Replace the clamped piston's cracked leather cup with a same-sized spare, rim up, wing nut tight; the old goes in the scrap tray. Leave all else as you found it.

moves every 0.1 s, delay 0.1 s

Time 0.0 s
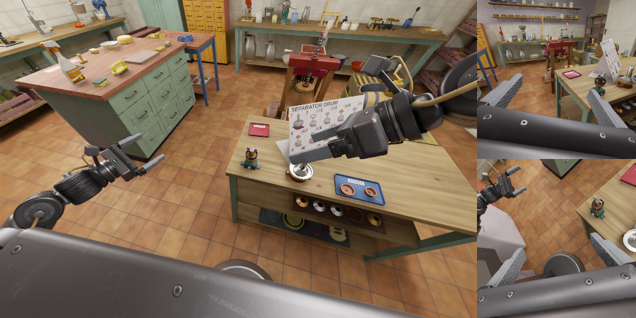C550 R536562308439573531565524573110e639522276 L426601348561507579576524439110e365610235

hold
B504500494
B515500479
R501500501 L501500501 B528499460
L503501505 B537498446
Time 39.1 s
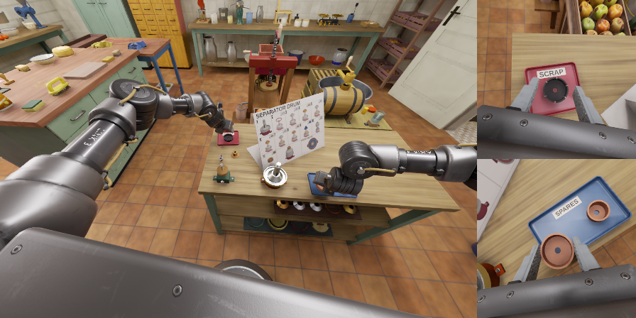C550 R590647336522586547590501457052e629560293 L485643419520581555594500465059e433559342

R452466480500489499508e448443533 L457486468499514500500
R450467481499488499500e443449529 L453497465498514500497
R448469483499487499500e436453525 L453501464498514500500
R445473486499487500500e433457520 L456502466499513500497e444500476
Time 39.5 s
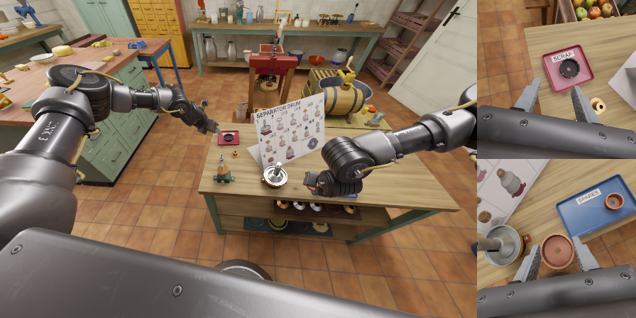C550 R572634329515586550596500471053e612539305 L470637407530582549586500449053e411549339

R443478490500487500500e436466515 L461503470499512500500e450504477
R439483494500487500500e442477512 L470504477499509500497
R438488498500487500500e446486508 L480505484499506500500
R437493503500487500500 L491503492
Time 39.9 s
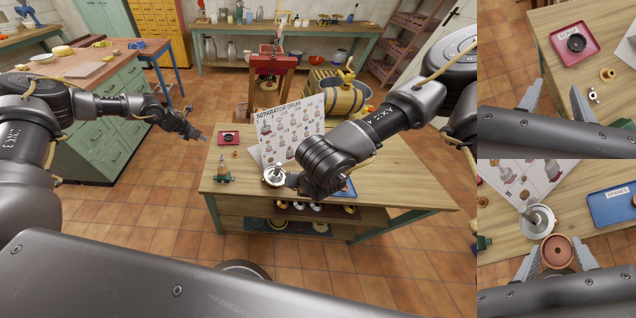C550 R553626326508586551599499486052e588526312 L457638397536582545578500438047e392549331

R438497507499487501500 L497502497500501501500
R438498511500487501500
R439499515500488501500
R439499519500487500500e472508503 L500500500
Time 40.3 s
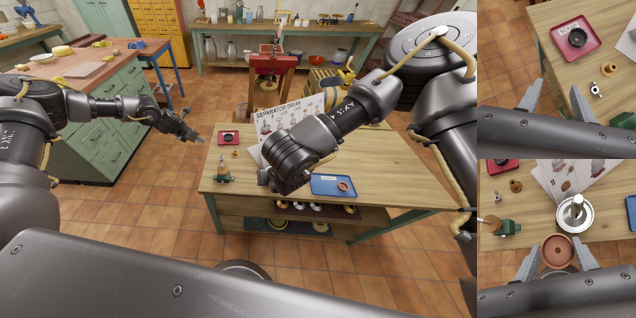C550 R526624329498586551600500505052e571525314 L454638395536582544577500436047e389549329

R441498523500487500500e478512503
R445497529500487500500e484514503
R447497533500488501500
R450496536500488501500
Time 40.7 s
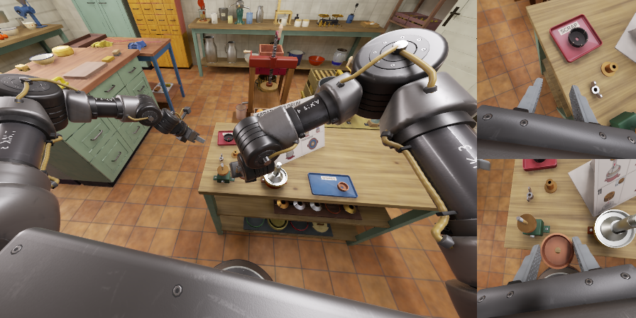C550 R504624338490586549598499521052e562530315 L454638395536582544577500436047e389549329

R453497536501488501500
R459503533501489501500
R468510526501492501500
R482517516501495500500
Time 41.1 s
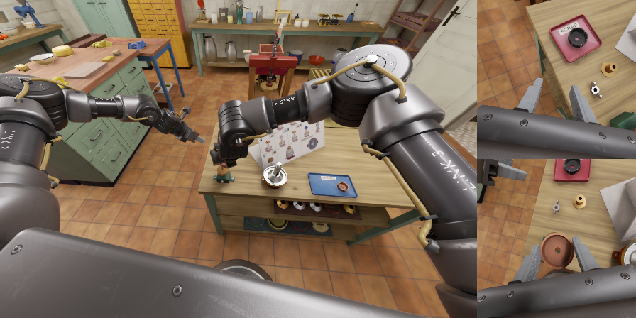C550 R487624351482586547594500535052e554534316 L454638395536582544577500436047e389549329

R493518507
R501514501
hold
R501501500
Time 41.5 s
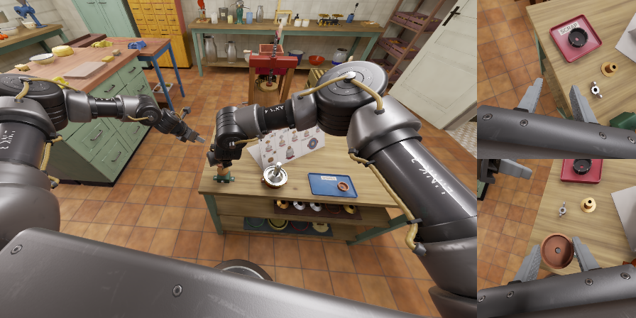C550 R484629354481586548592499538052e551540316 L454638395536582543577500436047e389549329

hold
R500500500
hold
R500502499
R500503500
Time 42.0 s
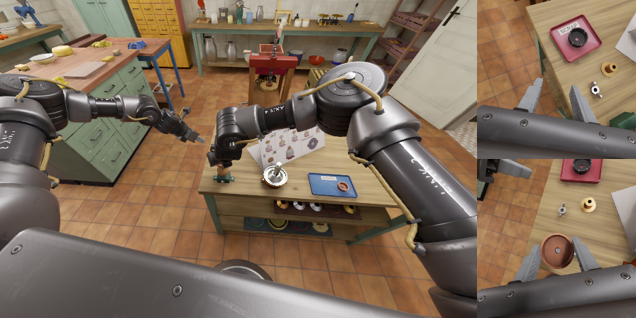C550 R484630354481586548592499538052e551541316 L454638395536582543577500436047e389549329

R500505500
R500506500
R500507500
R500506500
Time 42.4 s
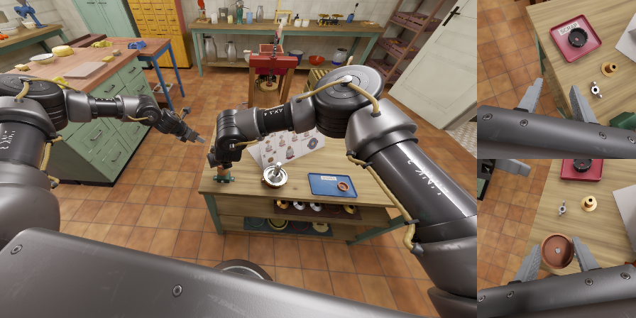C550 R484632354481586548592499538052e550542316 L454638395536582543577500436047e389549329

R500506500
R500506500
R500506500
R500506500
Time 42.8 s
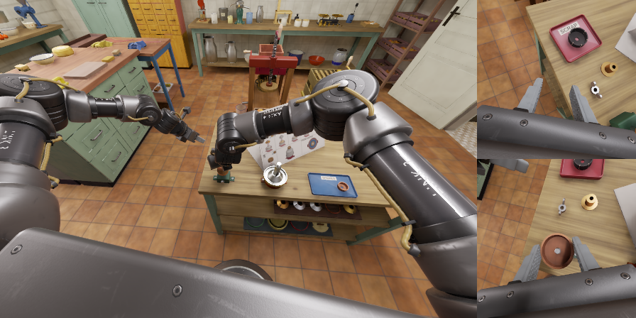C550 R484634354481586548592499538052e550544316 L454638395536582543577500436047e389549329

R500506499
R500506499
R500506500
R500506500
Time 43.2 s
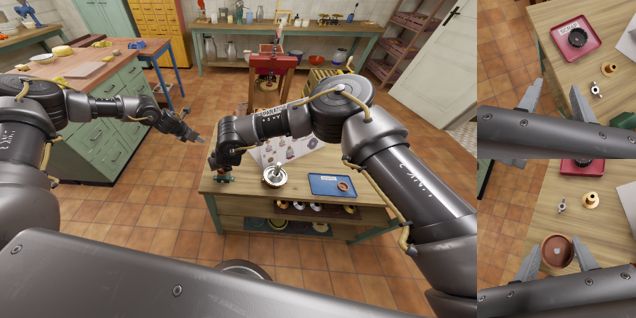C550 R484636354481586548592499538052e550546317 L454638395536582543577500436047e389549329

R500506500
R500506499
R500507500
R500507500
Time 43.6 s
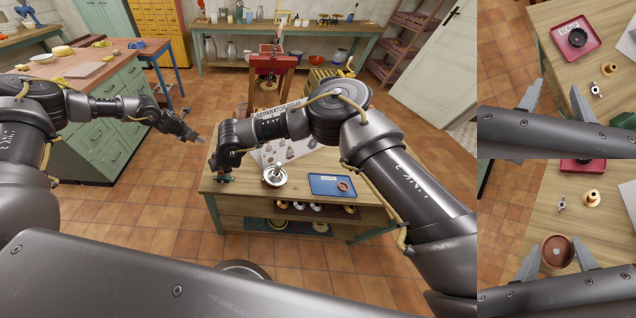C550 R484639354481586548592499538052e550547317 L454638395536582543577500436047e389549329

R500506500
R500504500
hold
R500502500
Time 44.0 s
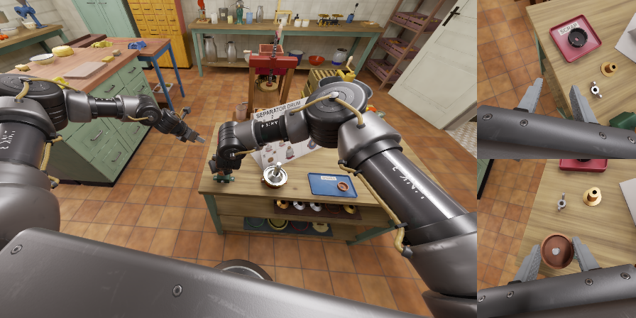C550 R483641354481586548592499538052e549549317 L454638395536582544577500436047e389549329

R500502500499500500500
hold
hold
R500500500500500500500
hold
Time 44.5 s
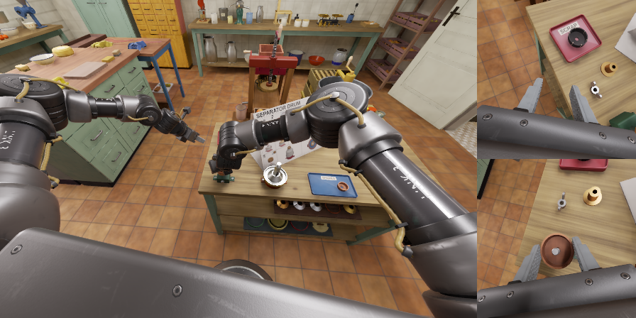C550 R484641354481586547592500538052e550549317 L454638395536582544577500436047e389549329

hold
hold
R500500500500500500512
hold
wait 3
